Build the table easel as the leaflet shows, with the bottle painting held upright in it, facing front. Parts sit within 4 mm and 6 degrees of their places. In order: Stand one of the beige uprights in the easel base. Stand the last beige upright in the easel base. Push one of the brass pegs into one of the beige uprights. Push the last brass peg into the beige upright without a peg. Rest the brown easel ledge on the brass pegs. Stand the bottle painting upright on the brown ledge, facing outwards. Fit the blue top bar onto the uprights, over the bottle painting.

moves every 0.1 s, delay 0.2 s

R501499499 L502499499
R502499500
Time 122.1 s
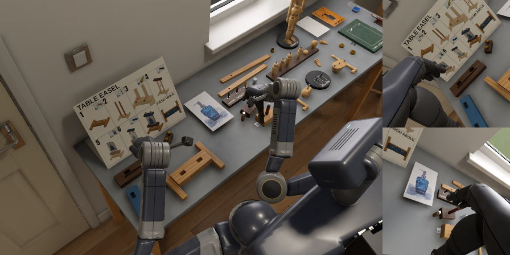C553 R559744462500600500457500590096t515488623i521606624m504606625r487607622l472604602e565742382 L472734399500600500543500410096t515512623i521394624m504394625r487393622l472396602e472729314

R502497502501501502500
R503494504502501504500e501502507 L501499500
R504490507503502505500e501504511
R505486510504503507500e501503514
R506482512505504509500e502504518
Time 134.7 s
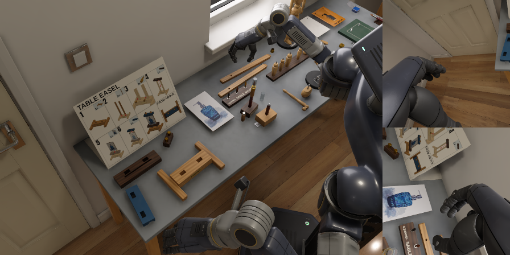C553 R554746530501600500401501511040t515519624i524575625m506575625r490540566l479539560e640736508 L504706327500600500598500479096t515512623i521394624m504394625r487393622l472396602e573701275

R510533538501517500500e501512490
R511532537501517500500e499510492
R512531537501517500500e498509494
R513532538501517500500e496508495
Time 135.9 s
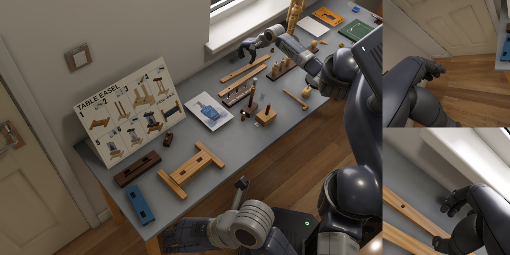C553 R569790579501600499435501576041t515519624i524575625m506575625r490540566l479539560e636746502 L504706327500600500598500479096t515512623i521394624m504394625r487393622l472396602e573701275

R503510505501502500500
R502505502
R500501500500501500500
hold
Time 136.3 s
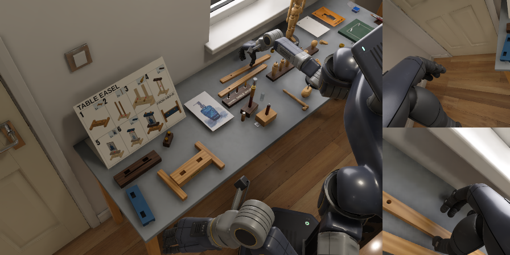C553 R571798584500600500441500581041t515519624i524575625m506575625r490540566l479539560e634747502 L504706327500600500598500479096t515512623i521394624m504394625r487393622l472396602e573701275

hold
R501499500
R501501500
R500504499
R500509499
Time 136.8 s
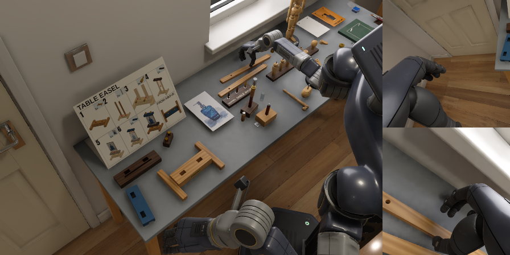C553 R571799585500600500441500581041t515519624i524575625m506575625r490540566l479539560e633747502 L504706327500600500598500479096t515512623i521394624m504394625r487393622l472396602e573701275

R500515499
R500517499501499501500t500505500i500495500m500496500
R501515499
R501511500500500500500t500505500i500495500m500496500
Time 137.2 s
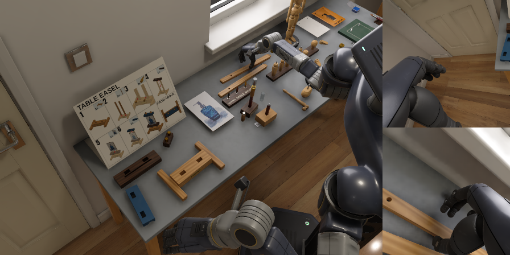C553 R570803584500600500441500581041t515519624i524575625m506575625r490540566l479539560e632748501 L504706327500600500598500479096t515512623i521394624m504394625r487393622l472396602e573701275

R501506500t500504500i500495500m500496500
R501502500t500503500i500495500m500496500
Rt500503500i500495500m500496500
Rt500503500i500495500m500496500
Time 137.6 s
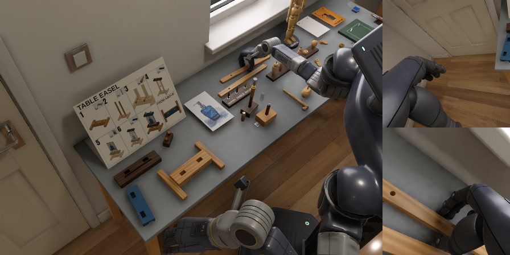C553 R570808584500600500441500581030t515525624i524569625m506570625r490540566l479539560e631749501 L504706327500600500598500479096t515512623i521394624m504394625r487393622l472396602e573701275

Rt500504500i500495500m500496500
Rt499499500i500499500m500496500
Ri500501500m500496500
R501500499t500501500i500498500m500501500
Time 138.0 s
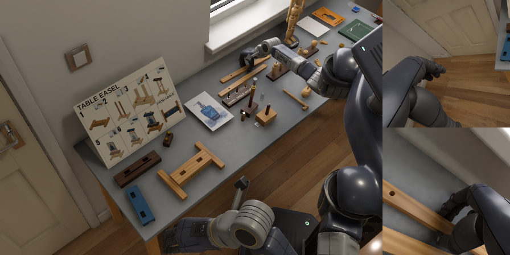C553 R570809585500600500441500581022t515527624i524564626m506565625r490540566l479539560e631749501 L504706327500600500598500479096t515512623i521394624m504394625r487393622l472396602e573701275

Rt501513497i499493498m500497498r500500499l500500499
Rt502524493i498488496m500492496r500500497l500500497
R500500499t503529489i497485494m500487494l501500497
Rm499488495r500500497
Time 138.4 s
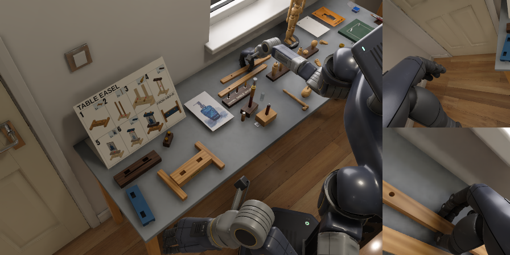C553 R570809584500600500441500581021t515527624i524563626m506563625r490540566l479539560e631749501 L504706327500600500598500479096t515512623i521394624m504394625r487393622l472396602e573701275

Ri498485495m499488495r500500497l501501498
Rr500500497l500500498
Rr500500497l500500498
Rt503527490r500500497l500500498
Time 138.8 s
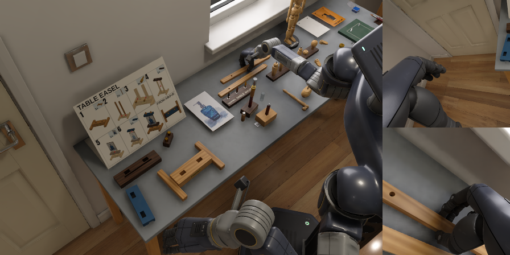C553 R570809584500600500441500581018t515529624i523562625m506563624r490540562l479539556e631749501 L504706327500600500598500479096t515512623i521394624m504394625r487393622l472396602e573701275

R501497500
R501494500r500501498l500501498
R501487500
R501482499
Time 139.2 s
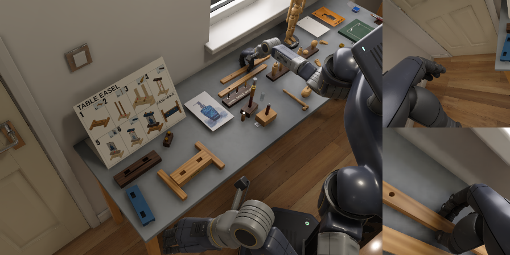C553 R570809584500600500441500581018t515529624i524562626m506563625r490540559l479540553e631749501 L504706327500600500598500479096t515512623i521394624m504394625r487393622l472396602e573701275

R501482499t504527490r499501499l500501499
R501487499
R501493500
Rr500501499
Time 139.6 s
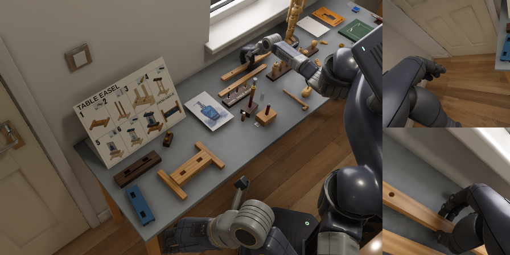C553 R570802584500600500441500581018t515529624i524562626m506563625r490541557l478541552e632748501 L504706327500600500598500479096t515512623i521394624m504394625r487393622l472396602e573701275

hold
hold
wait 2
R499493497501499499500e504498502
R496486493502497498500e505497501
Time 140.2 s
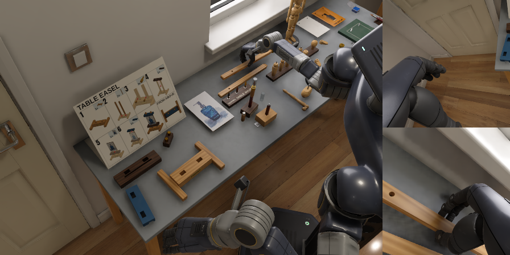C553 R570801584500600500441500581018t515529624i524562626m506563625r490542556l478541551e633748501 L504706327500600500598500479096t515512623i521394624m504394625r487393622l472396602e573701275

R491478487503495496500e505498500
R486471481505492494500
R481468474507489493500
R477468467507488492500
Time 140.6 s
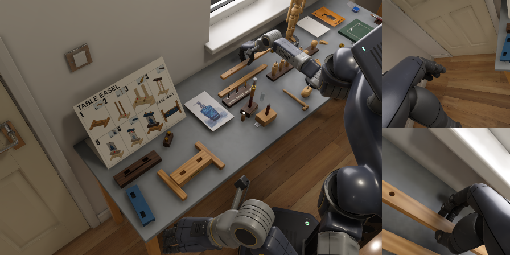C553 R569797582502600502438499579018t515529624i524562626m506563625r490542556l478541551e635747501 L504706327500600500598500479096t515512623i521394624m504394625r487393622l472396602e573701275

R476471463508488492500
R475473462509487493500e499498502
R474475461509487493500e497496504
R475476460509488493500e494496505
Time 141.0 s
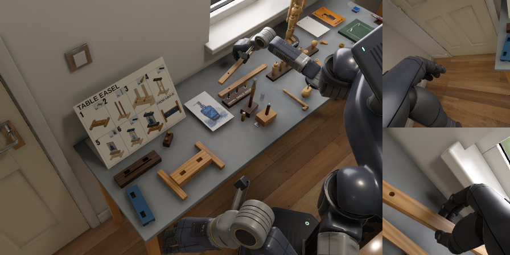C553 R559782568513598517425499566018t515529624i524562626m506563625r490542556l478541551e635748501 L504706327500600500598500479096t515512623i521394624m504394625r487393622l472396602e573701275

R475478458509488493500e491497506
R475479458510487494500e489497507
R475480458510487495500e487496508
R477480458511487495500e484495508
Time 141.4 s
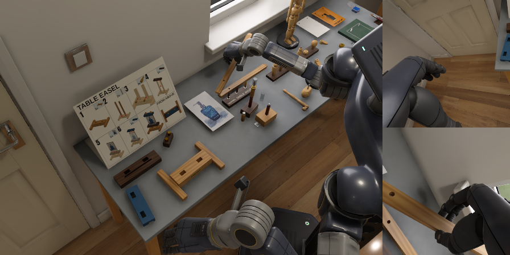C553 R548771551518592534413499550018t515529624i524562626m506563625r490542556l478541551e633746502 L504706327500600500598500479096t515512623i521394624m504394625r487393622l472396602e573701275

R477480457511488496500e481494509
R477481456511488497500e478494509
R478483456511487497500e475493509
R479484456511487497500e472492508
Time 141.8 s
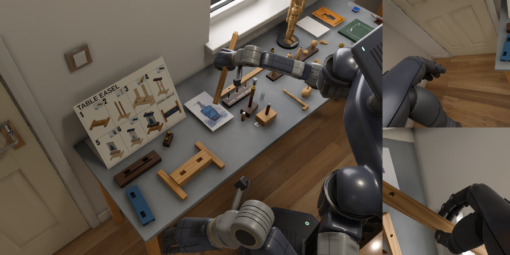C553 R537762533516584552405498532018t515529624i524562626m506563625r490542556l478541551e627745506 L504706327500600500598500479096t515512623i521394624m504394625r487393622l472396602e573701275

R479484456511488498500e469492506
R480484455511488499500e466492504
R481485455512487499500e464491502
R481485455512487499500e462491500
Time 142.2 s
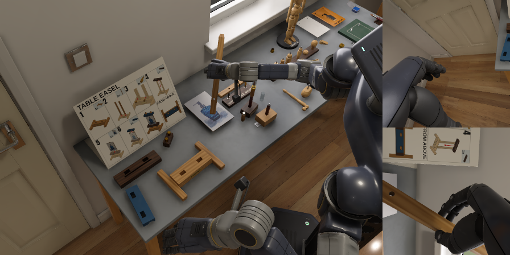C553 R527754513507573568401498512018t515529624i524562626m506563625r490542556l478541551e615741509 L504706326500600500598500479096t515512623i521394624m504394625r487393622l472396602e573701275

R481486454512487500500e461491497
R482488454512488501500e461491494
R483488454511488502500e461491491
R483489454511487502500e462491488
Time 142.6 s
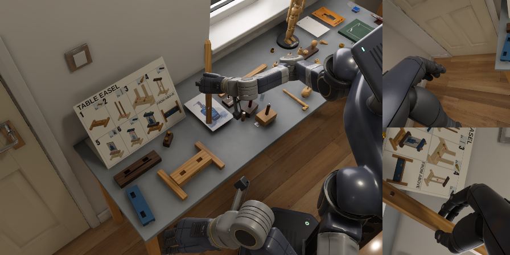C553 R517747493493558581400498492018t515529624i524562626m506563625r490542556l478541551e598737509 L504706326500600500598500479096t515512623i521394624m504394625r487393622l472396602e573701275

R484491454512487503500e464492485
R484493453511487503500e466492482
R485494453511487504500e467491480
R486496453511488505500
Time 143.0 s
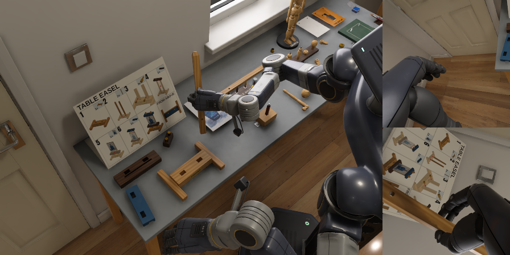C553 R509742473475543587404498473018t515529624i524562626m506563625r490542556l478541551e581734503 L504706326500600500598500479096t515512623i521394624m504394625r487393622l472396602e573701275

R487500453511488505500
R488504453510487505500
R489511455510487506500e481498478
R491518458510487506500e484499479
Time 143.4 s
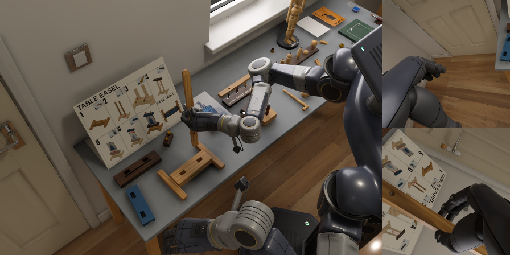C553 R501740451456525586411498455018t515529624i524562626m506563624r490542556l478541551e568731493 L504706326500600500598500479096t515512623i521394624m504394625r487393622l472396602e573701275

R494525465509488506500e490504482
R496531473507489506500e496507486
R498531483505492504500e499508490
R500527492503495503500e501508493
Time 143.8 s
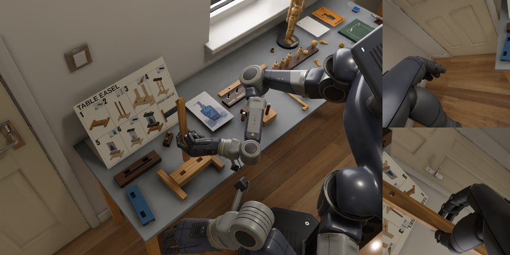C553 R496747432439508579421498439018t515529624i524562626m506563624r490542556l478541551e561731483 L504706326500600500598500479096t515512623i521394624m504394625r487393622l472396602e573701275

R501520497
R501512499500499500500
R501505499i497484494r500501499
hold
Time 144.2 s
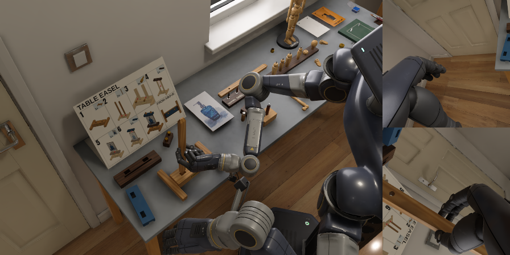C553 R495759426432500573427498432018t515529624i524562626m506563624r490542556l478541551e561735479 L504706326500600500598500479096t515512623i521394624m504394625r487393622l472396602e573701275

R501499501
hold
hold
hold
hold
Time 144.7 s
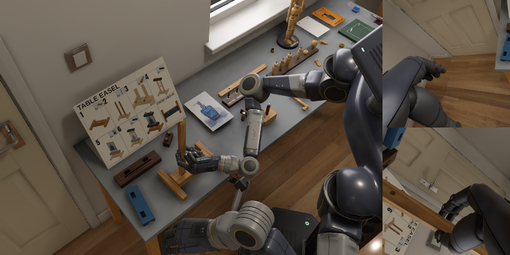C553 R495760426432501573427498432018t515529624i523562626m506563624r490543556l478541551e561735479 L504706326500600500598500479096t515512623i521394624m504394625r487393622l472396602e573701275

R501498503
hold
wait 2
R501501501
R501502501
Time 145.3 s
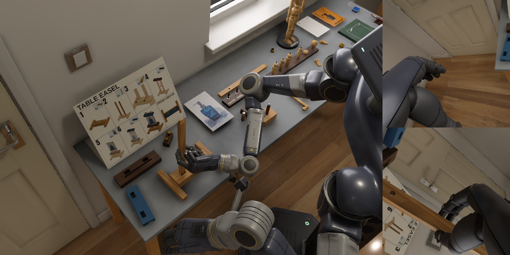C553 R495760426432501573427498432018t515529624i523562626m506563624r490543556l478541551e561735480 L504706326500600500598500479096t515512623i521394624m504394625r487393622l472396602e573701275

R501504501501499499500
R502506500
R502508501
R501509500
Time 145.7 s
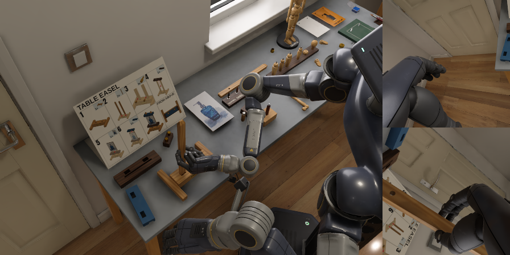C553 R495762427431500573427500431018t515529624i523562626m506563624r490543556l478541551e561735480 L504706326500600500598500479096t515512623i521394624m504394625r487393622l472396602e573701275

R501510501
R501511501
R501510501
R501509501
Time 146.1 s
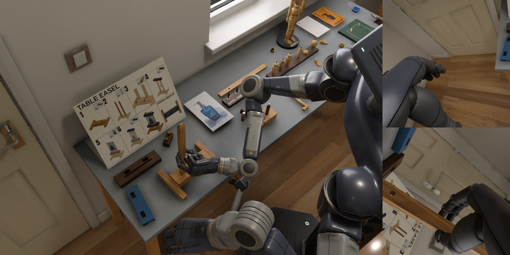C553 R495766426431500573427500431018t515529624i523562626m506563624r490543556l478541551e562737479 L504706326500600500598500479096t515512623i521394624m504394625r487393622l472396602e573701275

R501507501
R502505500
R502502500
R501502501500500499500
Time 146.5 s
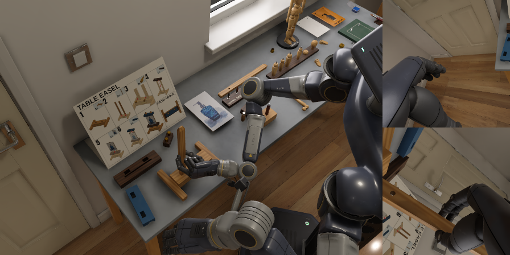C553 R495770427431500573427500431018t515529624i523562626m506563624r490543556l478541551e563739478 L504706326500600500598500479096t515512623i521394624m504394625r487393622l472396602e573701275

hold
hold
Rt503520494i499488496m499491497
Rt501507498i500496499m500497499
Rt500499500i500501500m500501500
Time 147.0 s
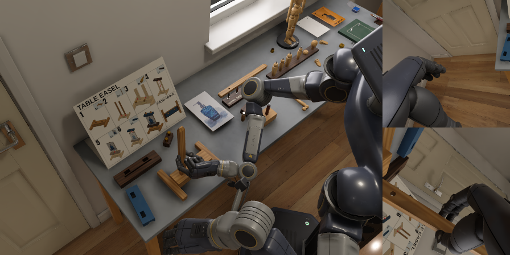C553 R495770426431500573427500431018t515529624i523562626m506563625r490543556l478541551e563739478 L504706326500600500598500479096t515512623i521394624m504394625r487393622l472396602e573701275

Rt500498500i499502500m501502500
Rt501498500i499503500m500503500
Rt501497500i500504500m500504500
Rt501491500i500510500m500510500r500498504l500499502
Rt500493500i501509500m500508500r500499503l501498505
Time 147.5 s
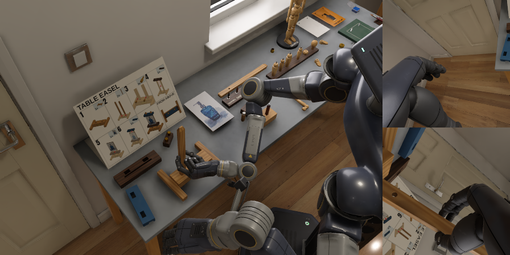C553 R495771426431501573427500431024t514526624i523565626m506565625r490543556l478541551e563739478 L504706326500600500598500479096t515512623i521394624m504394625r487393622l472396602e573701275

Rr500498506l500499504
Rr500499504
R502499500l500500502
R505499497m500501500r500500502
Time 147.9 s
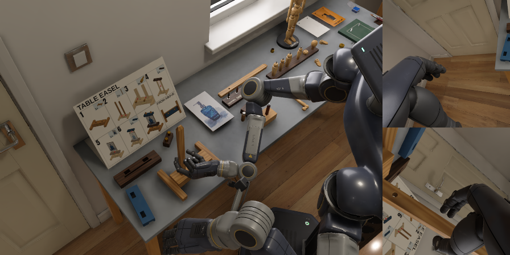C553 R495771426431501573427500431040t515519624i524575626m506574625r490541560l478540555e563739478 L504706326500600500598500479096t515512623i521394624m504394625r487393622l472396602e573701275

R509499493r500500502
R514499487r500500502l500500502e497503489
R517499483r500500502
R515500486r500500502
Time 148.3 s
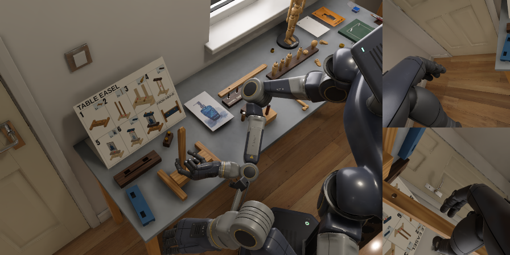C553 R497771425431501573427500431042t515518624i524575626m506575625r490540563l478540557e563740477 L504706326500600500598500479096t515512623i521394624m504394625r487393622l472396602e573701275

R510500491l501500501
R505499496
R502499500l501499501
hold
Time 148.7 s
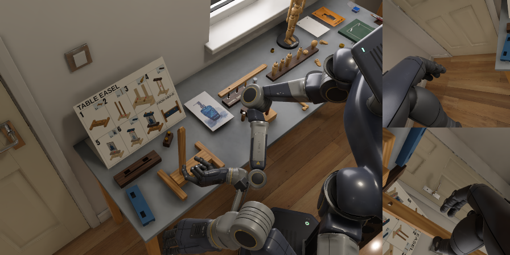C553 R502771419431501573427500431042t515518624i524575626m506575625r490540566l478540559e563742472 L504706326500600500598500479096t515512623i521394624m504394625r487393622l472396602e573701275

hold
hold
R506498496
R512496492
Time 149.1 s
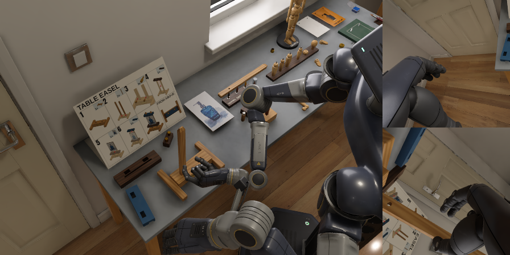C553 R503771418431501573427500431042t515518624i524575626m506575625r490540566l479539560e563742472 L504706326500600500598500479096t515512623i521394624m504394625r487393622l472396602e573701275

R520490488
R526482488499502499500
R528473496497505498500e504507495
R527467506495507496500e516516502
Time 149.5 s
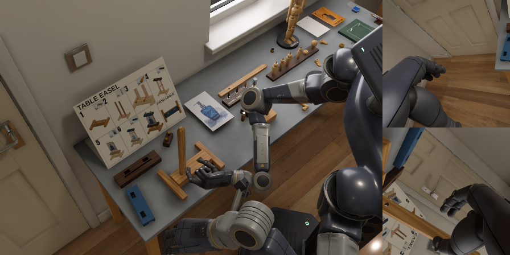C553 R507768415431501573427500431042t515518624i524575626m506575625r490540566l479539560e563743469 L504706326500600500598500479096t515512623i521394624m504394625r487393622l472396602e573701275

R523465519492510494500e527524507
R519465530491512494500e533526506
R516468538490513494500e536526503
R514472541490513495500e536525498
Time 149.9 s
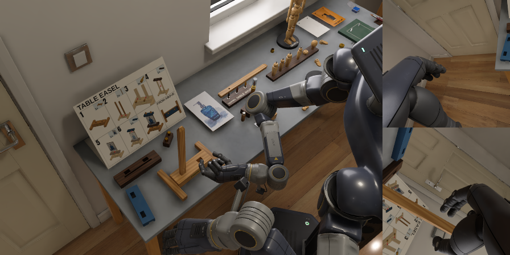C553 R519755417439512579421500439042t515518624i524575626m506575625r490540566l479539560e569750470 L504706326500600500598500479096t515512623i521394624m504394625r487393622l472396602e573701275

R513475543490513495500e536523493
R513478545489513495500e533520488
R513482547489513496500e529516486
R513486548489513497500e523513486
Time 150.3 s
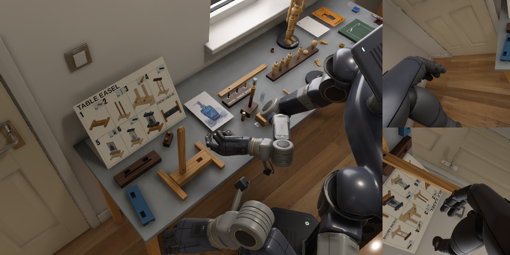C553 R525743435458530585410500456042t515518624i524575626m506575625r490540566l479539560e585761469 L504706326500600500598500479096t515512623i521394624m504394625r487393622l472396602e573701275

R513488549489513497500e514507491
R514490549489513497500
R514493549488513498500
R513495549488513499500
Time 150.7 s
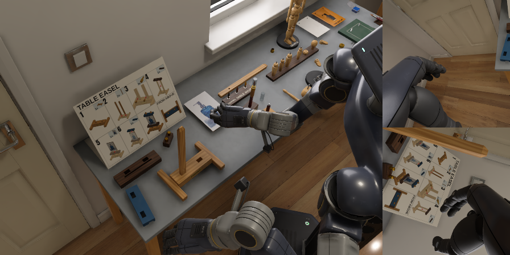C553 R531738456477547585403500474042t515518624i524575626m506575625r490540566l479539560e596767464 L504706326500600500598500479096t515512623i521394624m504394625r487393622l472396602e573701275

R513497547488513499500
R514499546488513500500
R515500546488513501500
R516503548488513501500
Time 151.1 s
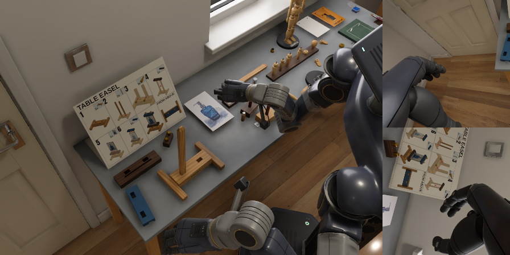C553 R537736478495563577400500494042t515518624i524575626m506575625r490540566l479539560e596766468 L504706326500600500598500479096t515512623i521394624m504394625r487393622l472396602e573701275

R516505549488513501500
R517507549488513502500
R517510549488513503500
R517512549488513504500
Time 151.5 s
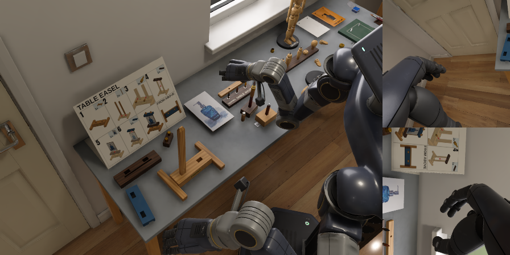C553 R543738495507575565401500511042t515518624i524575626m506575625r490540566l479539560e597765472 L504706326500600500598500479096t515512623i521394624m504394625r487393622l472396602e573701275

R518513548489513504500
R518515547489513504500e509499510
R518518545489513505500e511499510
R519521545489513506500e510499507
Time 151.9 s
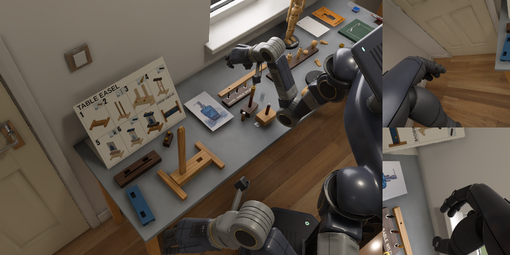C553 R551744519516588545406500534042t515518624i524575626m506575625r490540566l479539560e600764475 L504706326500600500598500479096t515512623i521394624m504394625r487393622l472396602e573701275

R518523544490512506500
R518525542491512507500
R518527540491513507500
R518530538491513508500
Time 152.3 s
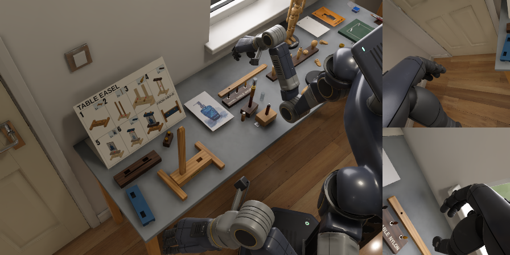C553 R559753539515595526414500551042t515518624i524575626m506575625r490540566l479539560e604764479 L504706326500600500598500479096t515512623i521394624m504394625r487393622l472396602e573701275

R517533536491513508500
R516536533492512508500
R515539529494510507500
R513542525496507505500
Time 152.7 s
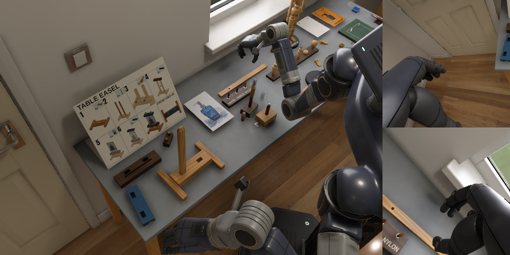C553 R566767555508599508426500567042t515518624i524575626m506575625r490540566l479539560e606763480 L504706326500600500598500479096t515512623i521394624m504394625r487393622l472396602e573701275

R510542519498504503500
R507539514500502501500
R505533509500501500500
R503527504
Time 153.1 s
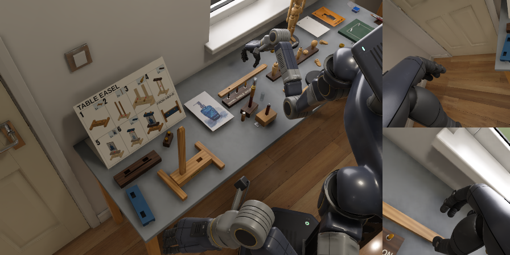C553 R571785566500600500434500575042t515518624i524575626m506575625r490540566l479539560e607764480 L504706327500600500598500479096t515512623i521394624m504394625r487393622l472396602e573701275

R502518502501500500500
R501511501
R501505500
hold
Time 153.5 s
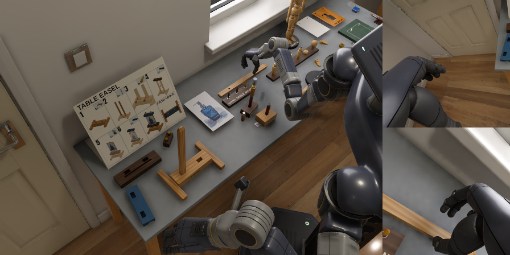C553 R572797569500600500435500576042t515518624i524575626m506575625r490540566l479539560e608764479 L504706327500600500598500479096t515512623i521394624m504394625r487393622l472396602e573701275

hold
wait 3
R500500499
hold
hold
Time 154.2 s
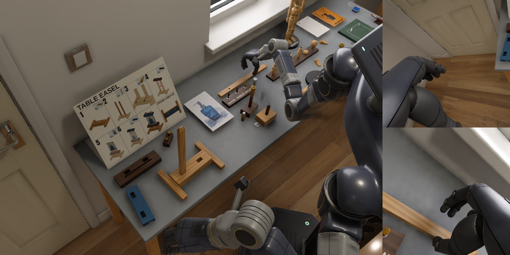C553 R572798569500600500435500576042t515518624i524575626m506575625r490540566l479539560e608765479 L504706327500600500598500479096t515512623i521394624m504394625r487393622l472396602e573701275

hold
R501502500
R501507500
R501513500
R501517500t500504500i500494499m500496500
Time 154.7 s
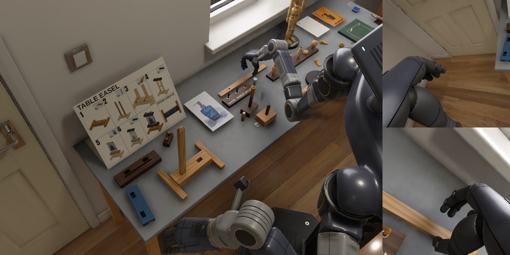C553 R572799569500600500435500576042t515518624i524575626m506575625r490540566l479539560e608765478 L504706327500600500598500479096t515512623i521394624m504394625r487393622l472396602e573701275

R501517500t500505500
R501514500i500494500m500496500
R501509500t500504500i500496500m500496500
R501504500t500504500i500496500m500496500
